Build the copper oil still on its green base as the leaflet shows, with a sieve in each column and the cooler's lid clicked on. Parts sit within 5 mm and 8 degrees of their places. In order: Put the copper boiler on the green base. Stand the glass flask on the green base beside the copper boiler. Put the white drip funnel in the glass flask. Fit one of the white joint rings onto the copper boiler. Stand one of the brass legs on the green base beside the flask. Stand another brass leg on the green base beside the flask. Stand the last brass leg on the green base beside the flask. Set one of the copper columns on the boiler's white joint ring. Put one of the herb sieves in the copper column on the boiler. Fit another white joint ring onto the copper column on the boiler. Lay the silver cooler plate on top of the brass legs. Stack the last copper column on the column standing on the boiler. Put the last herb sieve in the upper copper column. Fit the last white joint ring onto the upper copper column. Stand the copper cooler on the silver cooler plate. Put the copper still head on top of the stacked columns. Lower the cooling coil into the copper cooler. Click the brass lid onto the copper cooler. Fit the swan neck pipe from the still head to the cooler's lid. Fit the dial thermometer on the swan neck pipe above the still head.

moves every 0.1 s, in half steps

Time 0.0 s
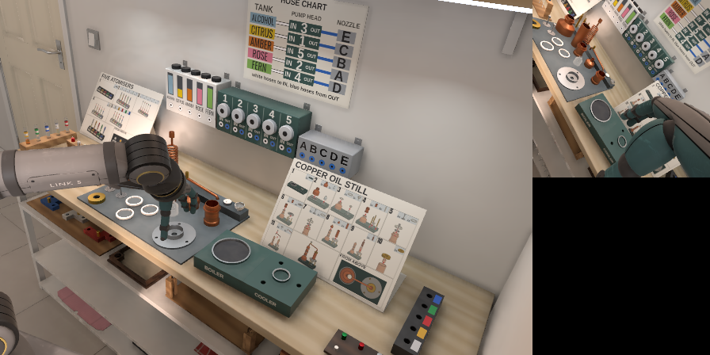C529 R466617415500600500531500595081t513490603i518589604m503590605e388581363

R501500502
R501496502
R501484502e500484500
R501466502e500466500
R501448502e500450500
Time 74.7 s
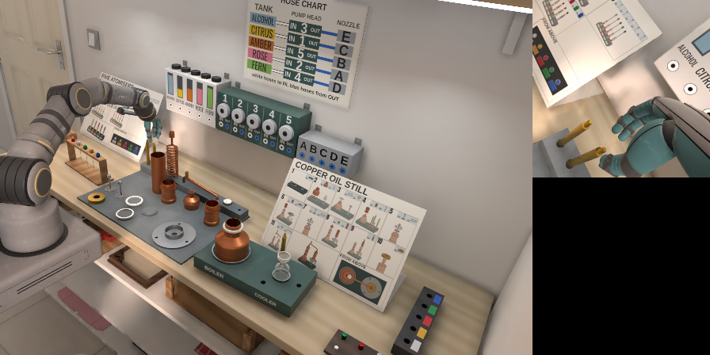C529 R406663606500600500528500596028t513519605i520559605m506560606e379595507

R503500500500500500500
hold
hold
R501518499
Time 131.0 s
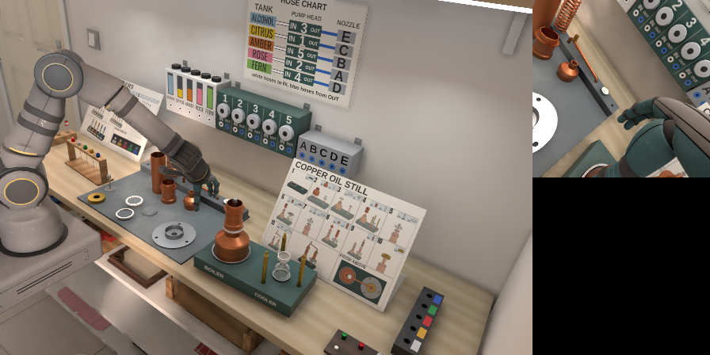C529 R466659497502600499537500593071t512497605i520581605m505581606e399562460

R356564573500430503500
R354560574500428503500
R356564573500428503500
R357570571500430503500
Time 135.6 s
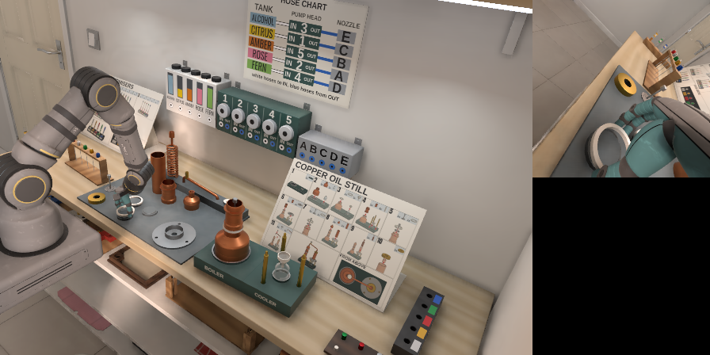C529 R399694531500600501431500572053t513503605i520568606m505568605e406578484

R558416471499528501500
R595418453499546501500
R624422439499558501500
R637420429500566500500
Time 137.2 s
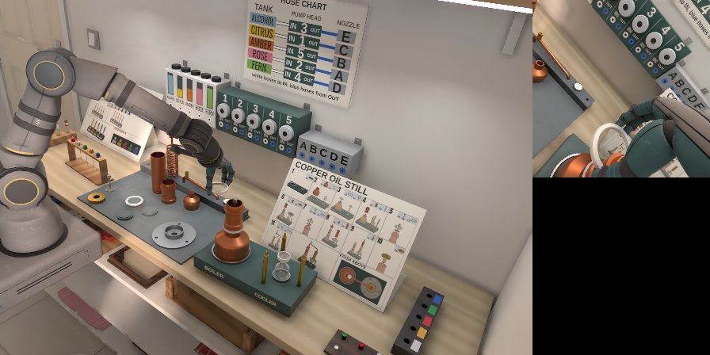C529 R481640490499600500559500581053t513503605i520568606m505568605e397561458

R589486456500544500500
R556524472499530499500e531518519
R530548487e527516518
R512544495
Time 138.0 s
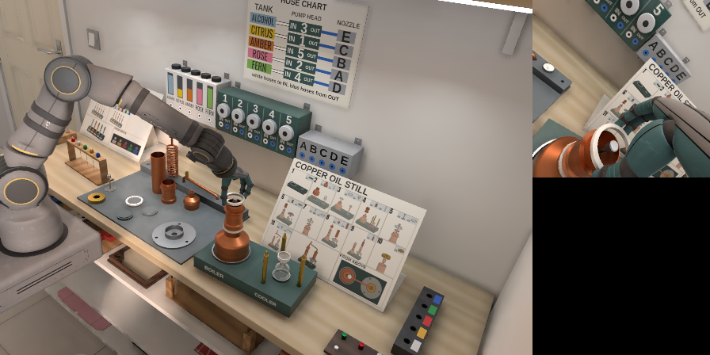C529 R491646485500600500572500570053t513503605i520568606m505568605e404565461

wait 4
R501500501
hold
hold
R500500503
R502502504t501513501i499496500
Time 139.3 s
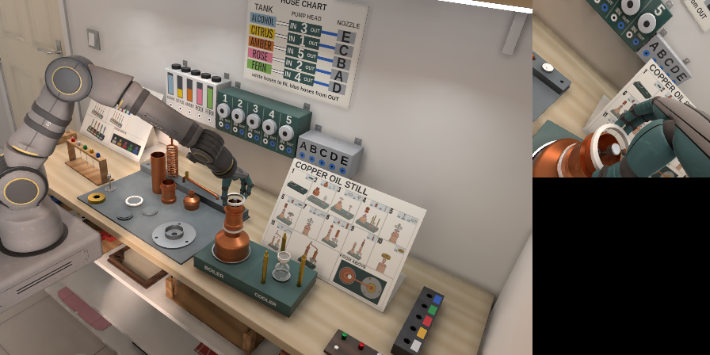C529 R491646486501600500572500570053t512503605i520568605m505568605e404565461

R501512501
R500514500
R500514500
R500514500
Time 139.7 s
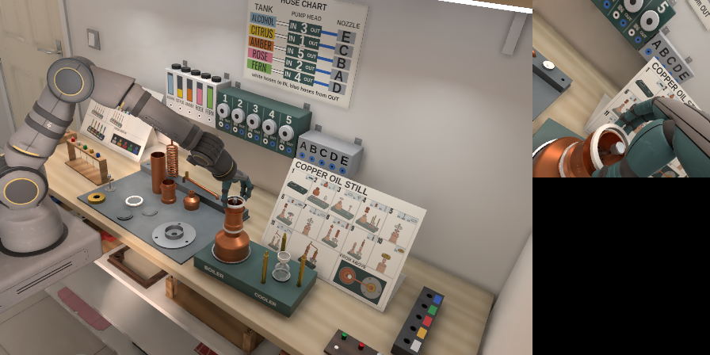C529 R491649486501600499572500570053t512503605i520568605m505568605e405565462

R500514500
R500514500
R500514500
R501514501
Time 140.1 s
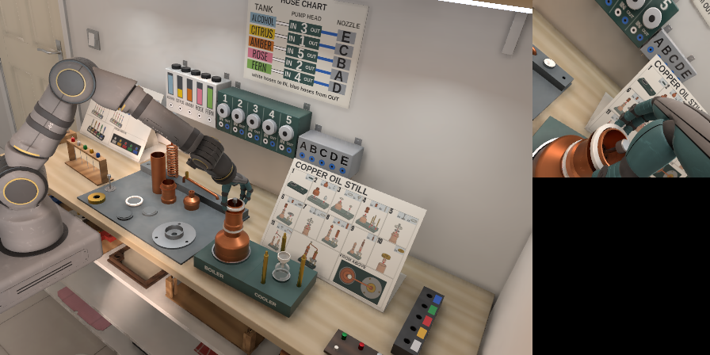C529 R491651486501600499572500570053t512503605i520568605m505568605e406566462

R501512501
hold
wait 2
Rt501510500i500496500m500495499
Rt500503500i500499500m500498500
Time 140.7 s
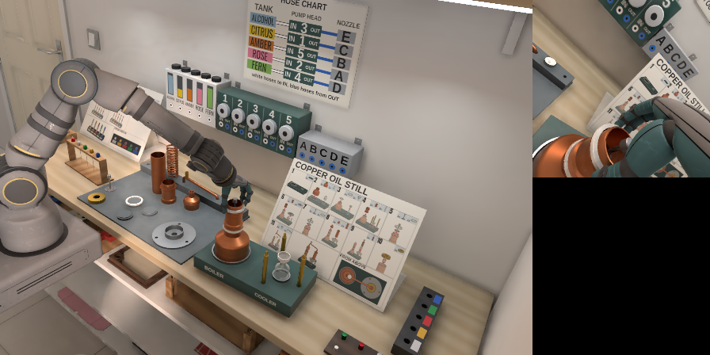C529 R491652486501600499572500570053t512503605i520568605m505568605e406566462

Rt500499500i500501500m500501500
Rt500499500i500502500
Rt500498500i500502500m500502500
Rt500498500i500503500m500503500
Rt500494500i500507500m500507500
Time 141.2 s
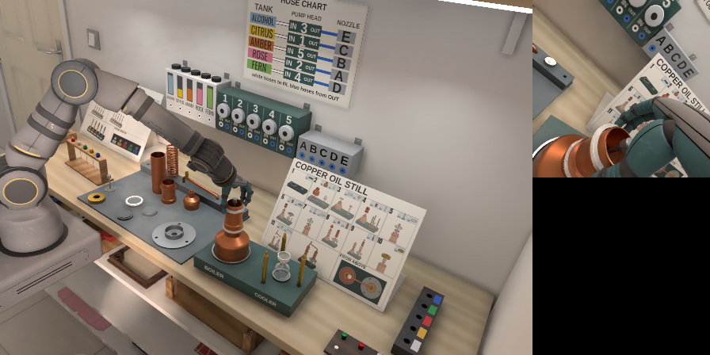C529 R491653486501600499572500570058t512500605i520570606m505570605e406566462

Ri500510500m500510500
Rt500498500
Rt500501500
Rt500503500
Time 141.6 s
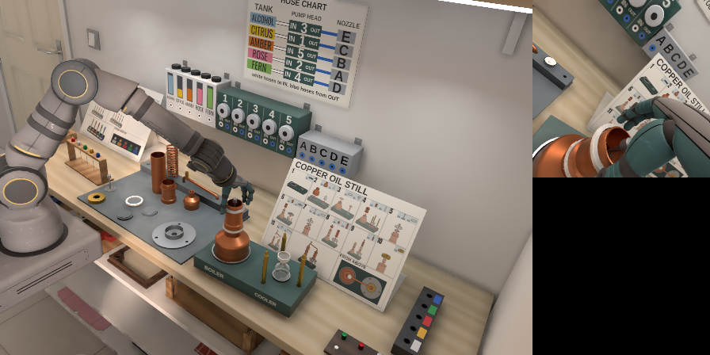C529 R491653486501600499572500570071t512497605i520580606m505580605e406566462

Rt500503500
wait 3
R500476500t500499500i500501500m500501500
R499454501
R493440505500494500500
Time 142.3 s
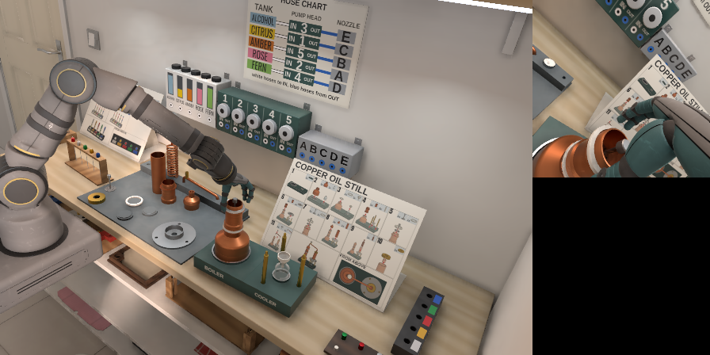C529 R491651486501600499572500570070t512498605i520580606m505580605e405566462

R485450508500488500500
R471486515500474500500
R455528524500460500500
R434572535500444503500
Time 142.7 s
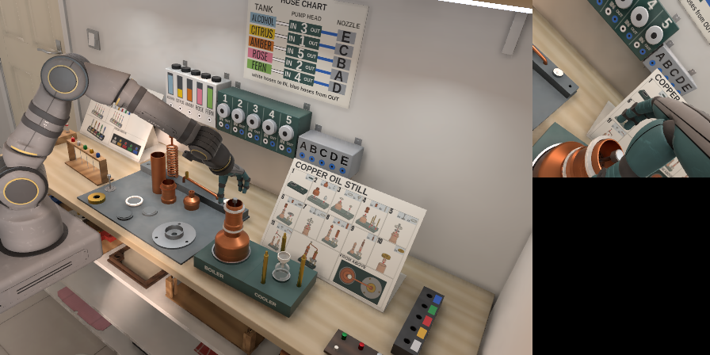C529 R487646488502600499563500577071t512498605i520581606m505581605e403564460

R419596543500432503500
R407600548500422503500
R401592551501416501500
R397590553501414501500
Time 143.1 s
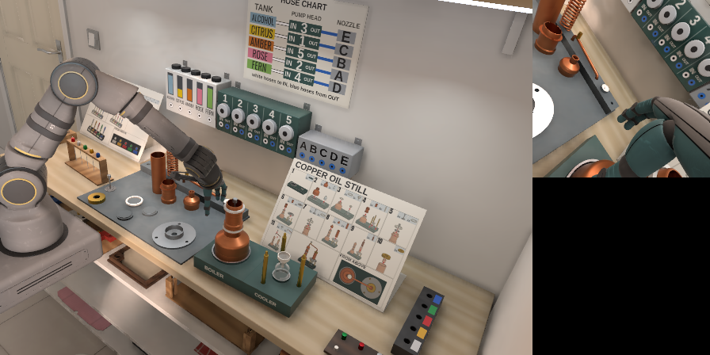C529 R474661495501600499528501596071t512498605i520581606m505581605e407566461

R396592555501412501500
R396594555501412501500
R396590555501412501500
R400584553500416503500e531544543
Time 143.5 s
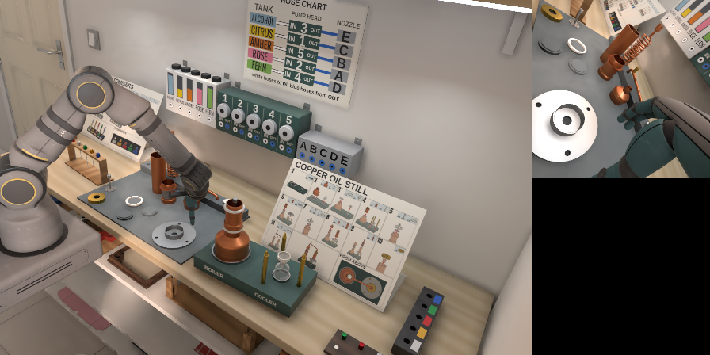C529 R457675504501600500481500598071t512498605i520581606m505581605e413572464

R407578548499422501500e525544547
R430574537499440501500e524544542
R453568526500460500500e525542533
R475548513
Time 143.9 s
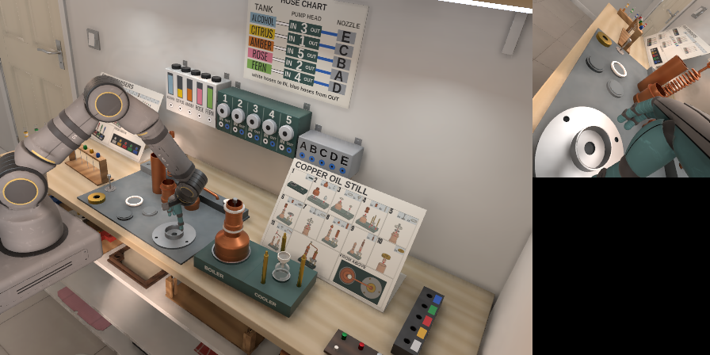C529 R445687510500600500447500585071t512498605i520581606m505581605e417579471

hold
R496510502
hold
hold
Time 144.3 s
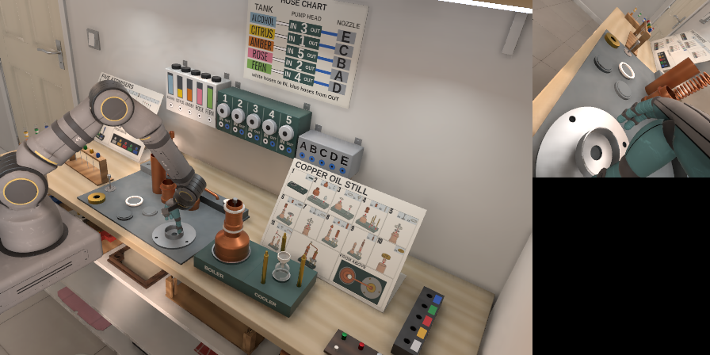C529 R443691511500600500444500583071t512498605i520581606m505581605e419581472

hold
R500514500
R501526499
R501536499
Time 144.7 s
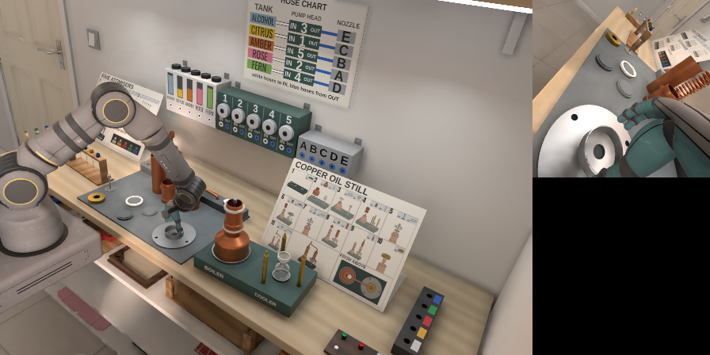C529 R443693511500600500444500583071t512498605i520581606m505581605e419582472

R501536499
R500526500500498500500
R500516500
hold
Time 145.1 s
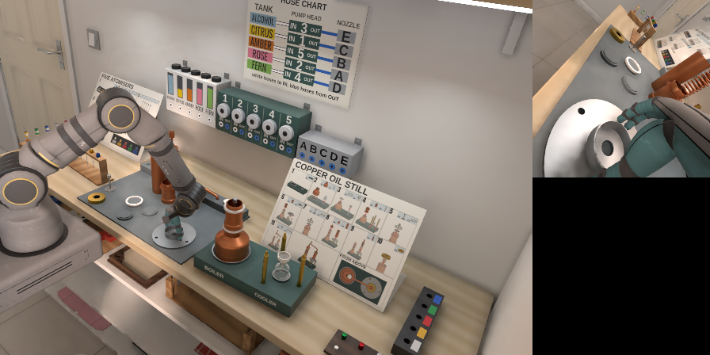C529 R443697511500600500443500582071t512498605i520581606m505581605e422585473

hold
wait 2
Rt500503500i500496500m500495500
hold
Rt500503500i500496500
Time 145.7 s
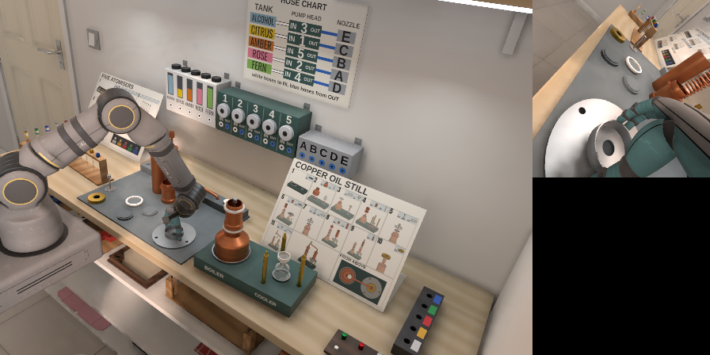C529 R443698511500600500443500582065t512500605i520578606m505577605e422585473

Rt500503500i500496500m500495500
Rt500503500i500496500m500495500
Ri500496500m500495500
Rt500503500i500496500m500495500
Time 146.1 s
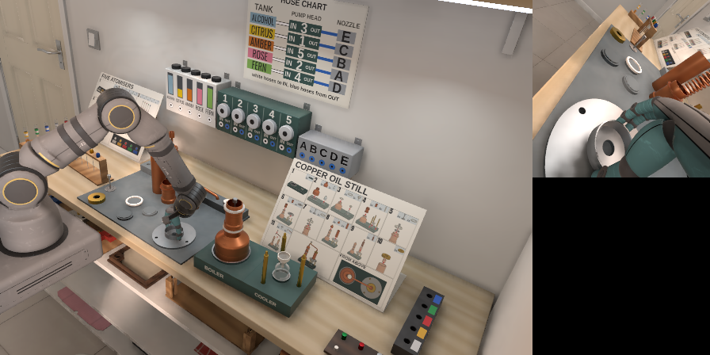C529 R443698511500600500443500582057t513503605i520573606m505572606e422585473

Rt500498500i500496500m500500499
Ri500496500
Rt500503500i500499500m500498500
Rt501512500i499496500m500494500
Rt501520499i499492499m500490499
Rt501519499i499491499m500490498
Rt501519498i499490499m500489498
Rt501519498
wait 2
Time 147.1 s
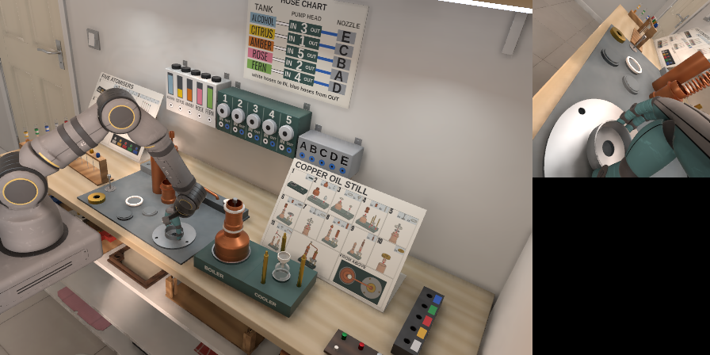C529 R443698511500600500443500582053t513504605i520570605m505570605e422586473

R500474500
R501448496500502500500
R503428481500510500500
R506420457500520500500
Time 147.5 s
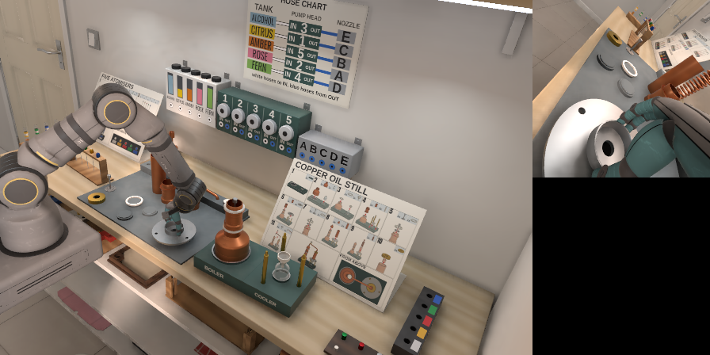C529 R443694510500600500444500583053t513504605i520570605m505570605e419581471

R509428417499538501500
R515436380499556501500
R525442354500568500500
R534440343500574500500
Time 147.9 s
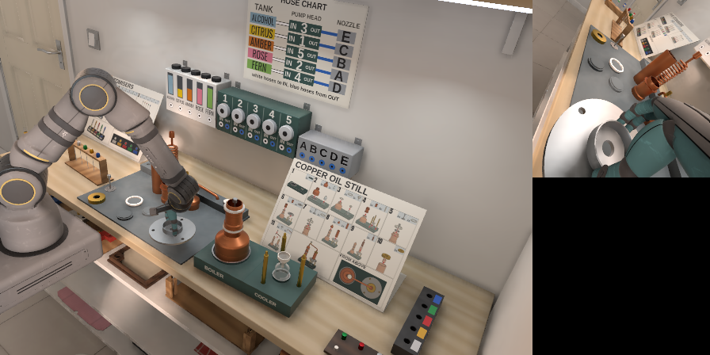C529 R445682497500600500463500593053t513504605i520570605m505570605e413571461

R544434344500576500500t500520498
R555428348499576501500
R569424358499574501500
R587422369499574501500
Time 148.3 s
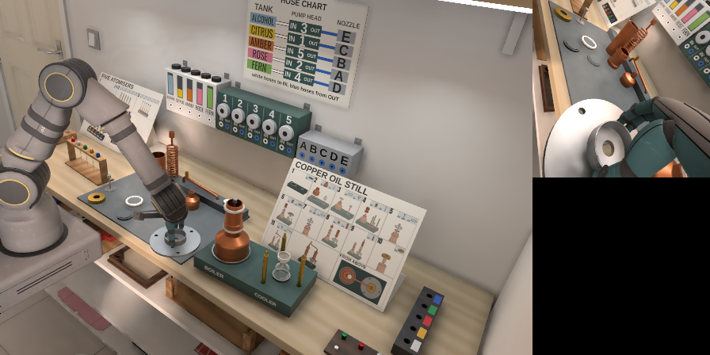C529 R454671470500600500508500600053t513504604i520570605m505570605e405564451

R609424386500574500500
R629430403500576500500
R646438429500578500500
R659448454500580500500
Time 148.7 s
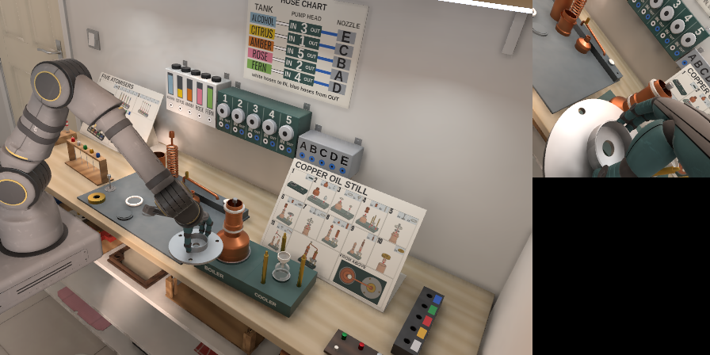C529 R469661455499600500543500590053t512504604i520570605m505570605e405564448

R669458484499580499500e551534529
R673466509499580499500
R675474532500582497500
R671480548500582497500
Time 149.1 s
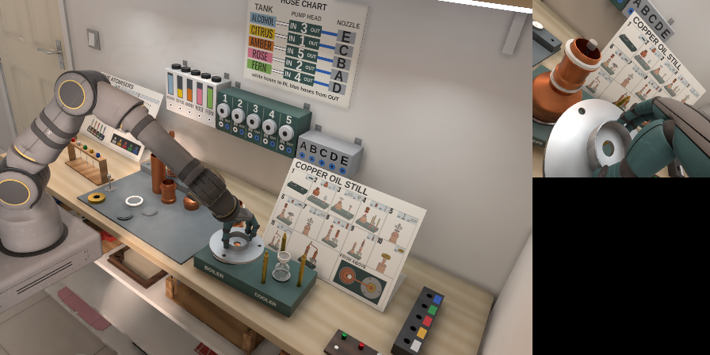C529 R499654452498600500581502559053t512504604i520570605m505570605e414570453

R662492558498578496500
R645506562498570496500
R610526557498554496500
R574540544498536496500
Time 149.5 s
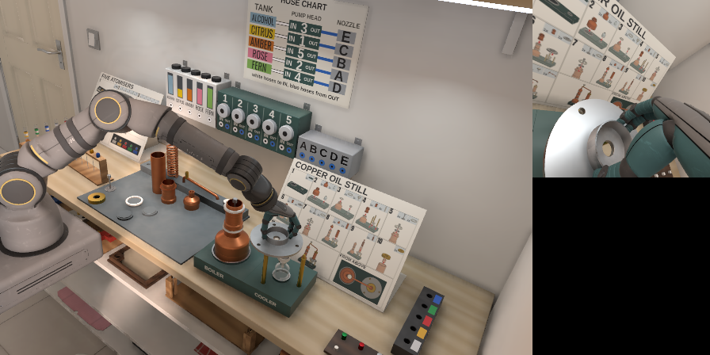C529 R522654459498600500597502523053t512505604i520570605m505570605e425584464

R540536527
R518522516500508497500
hold
hold
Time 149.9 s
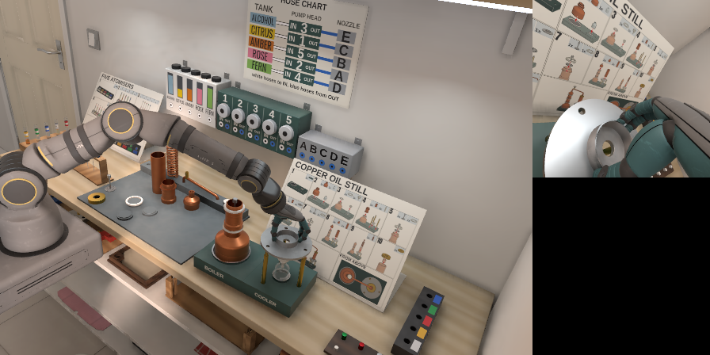C529 R527659462499600500599501515053t512505604i520570605m505570605e428590467

hold
hold
hold
R499502501499500499500
R500506503499502499500
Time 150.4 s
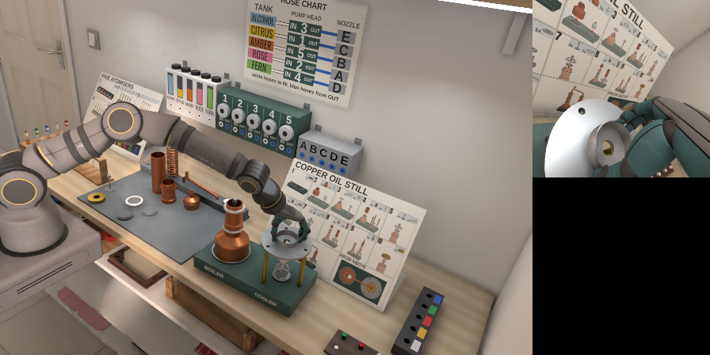C529 R527659463500600500599500515053t512505604i520570605m505570605e428590467

R500510503
R501512501
R500512500
R500512500
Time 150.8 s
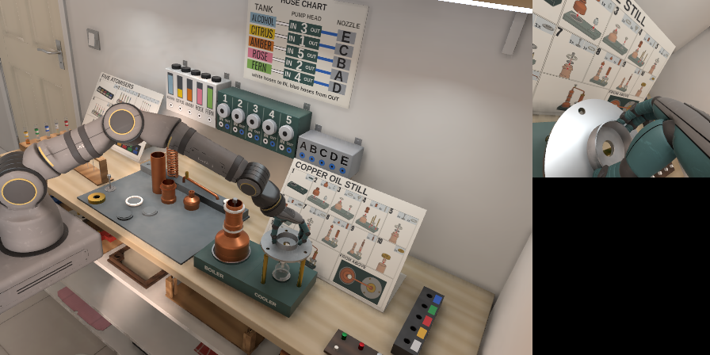C529 R528661463500600499599500514053t512505604i520570605m505570605e428591467

R499514501
R499514501
R500514500
R500512500
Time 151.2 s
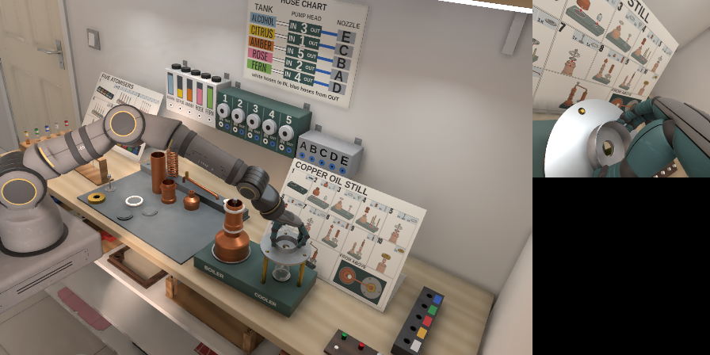C529 R527664463500600499599500514053t512505604i520570605m505570605e428592467

hold
hold
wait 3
R499500499
hold
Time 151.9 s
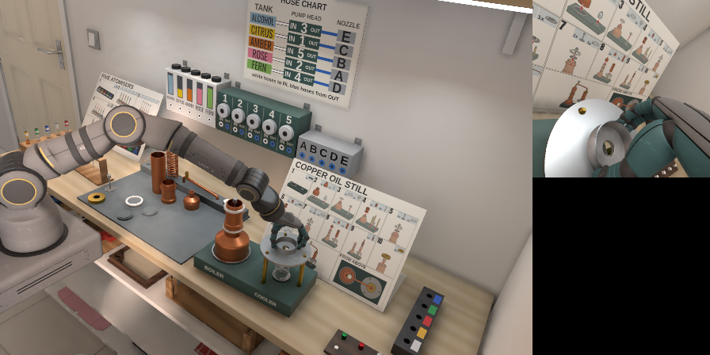C529 R527665463500600499599500514053t512504604i520570605m505570605e429592467

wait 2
Rt500515500i500493500m500492499
Rt500505500i500498500m500497500
Rt500499500i500501500m500501500
R500502500t500499500i500502500
Rt500499500i500502500m500502500
Rt500498500i500502500m500502500
Rt500495500i500507500m500508500
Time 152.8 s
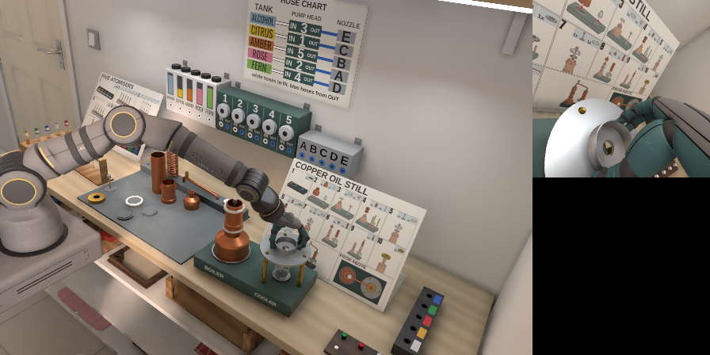C529 R527665463500600499599500514059t512501604i520573605m505572605e429592467

Rt500495500i500508500m500511500
Rt500498500m500511500
Rm500508499
hold
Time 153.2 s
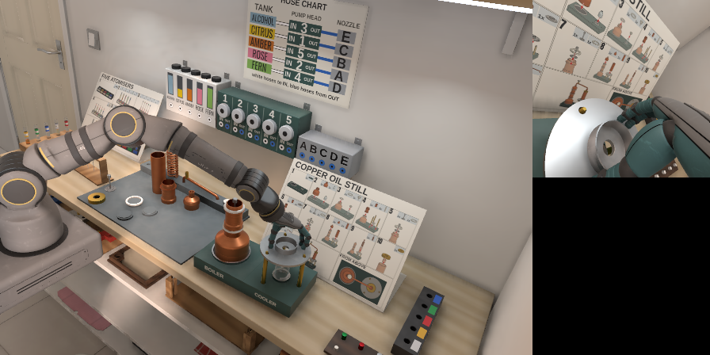C529 R527665463500600499599500514072t512498604i521580605m505584605e429592467

hold
Rm500497500
Rm500496501
Rm500496501
hold
Rm500498500
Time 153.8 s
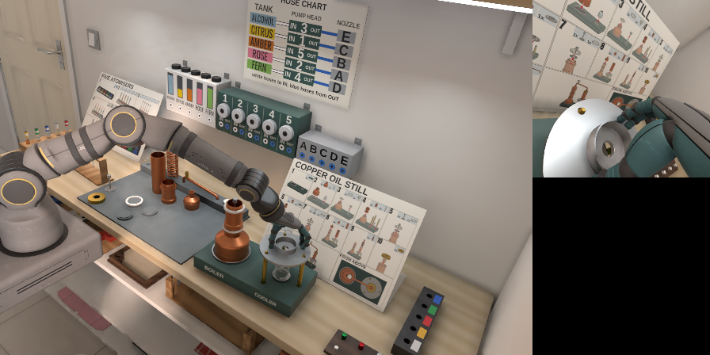C529 R527665463500600499599500514070t512498604i521580605m505581605e429592467

R499496501t500503500i499497500m500497500
R499474501t500505500i499495500m500495500
R499446501t500505500m500495500
R487420502500496500500i500499500m500498500
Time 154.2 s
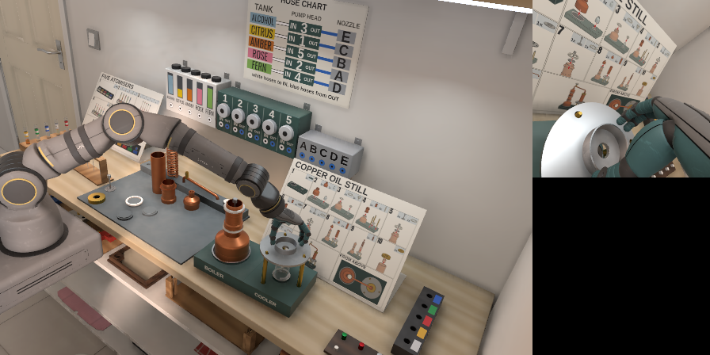C529 R527660463500600499599500514061t512503604i520576605m505576605e428591467

R472408507500492500500t501510500i500496500m500495500e464448508
R436408524500482500500t500503500i500499500m500498500
R400416540500470500500t501509500i500495500m500495500
R371432565501460501500t500496500i500501500m500501500
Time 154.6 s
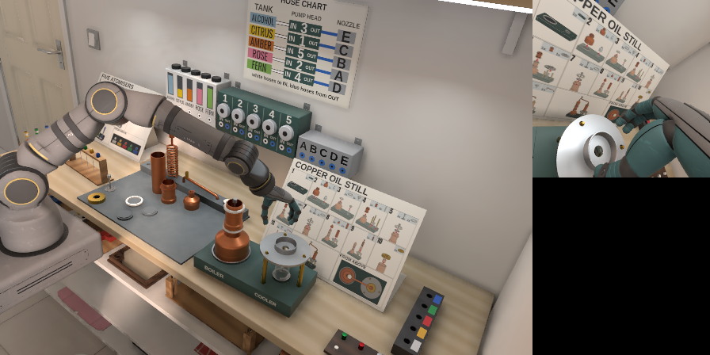C529 R517646466501600499597499524051t513509605i520573605m505573605e420580468

R356450584500454503500
R353470602500452503500
R355486612500450503500
R360502622500450503500
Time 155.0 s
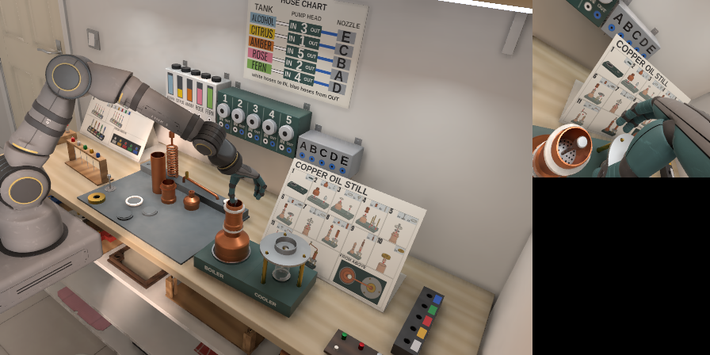C529 R495641482501600500588499548058t513504605i520575605m505575605e403565465

R365514626500450503500
R369526630499450501500
R373538631499450501500
R379552631500450503500
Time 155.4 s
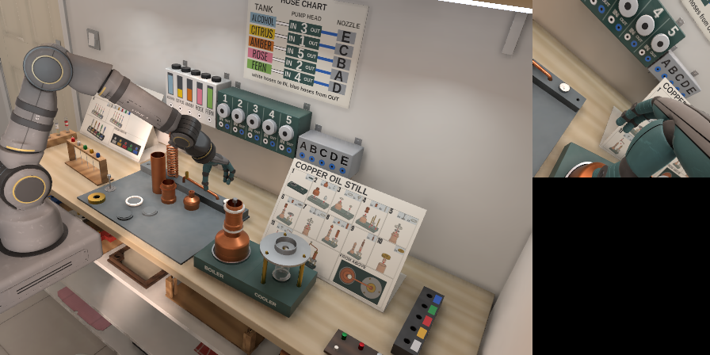C529 R474646502501600499572500570058t513504605i520575605m505575605e393560463

R385562630501452501500
R389570629501454501500e502510534
R392576628501454501500
R393576630501454501500
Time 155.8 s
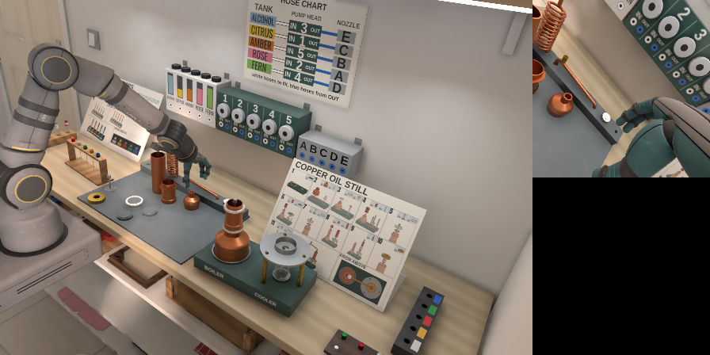C529 R457657523500600500552500586058t513504605i520575605m505575605e392561467

R395576631501454501500
R398568634500454500500
R398560637500454500500
R399550635501456501500
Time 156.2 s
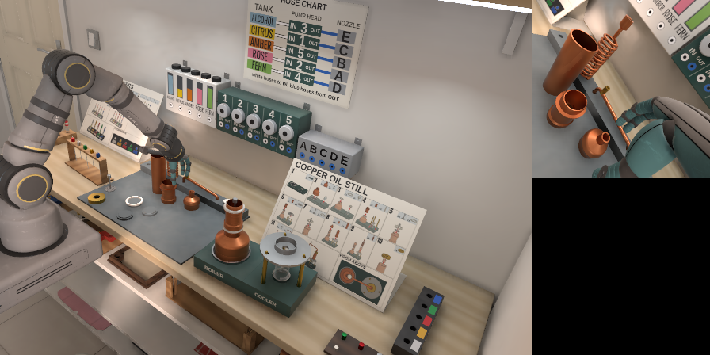C529 R440668544500600499528501596058t513504605i520575605m505575605e395566476

R407546626501458501500
R425548599501468501500
R449550570501476501500
R473538537
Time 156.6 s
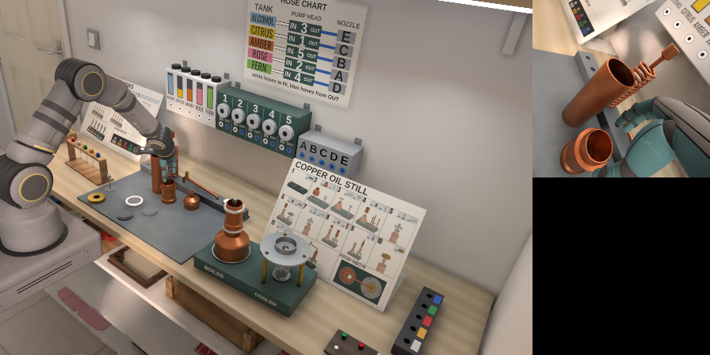C529 R429675559500600499512501599058t513504605i520575605m505575605e397573486

R490522518
hold
hold
hold
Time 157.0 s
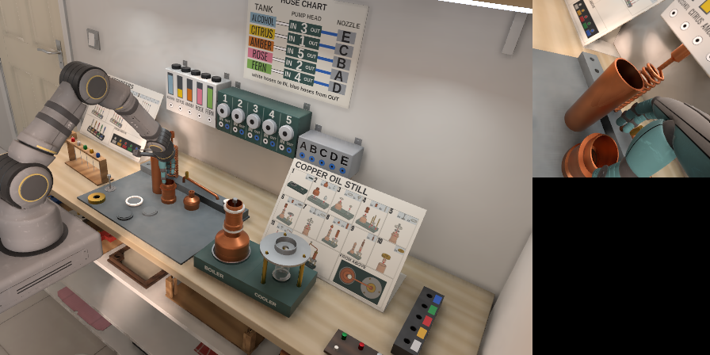C529 R428677561499600500510500600058t513504605i520575605m505575605e399576487

hold
hold
hold
R504498498
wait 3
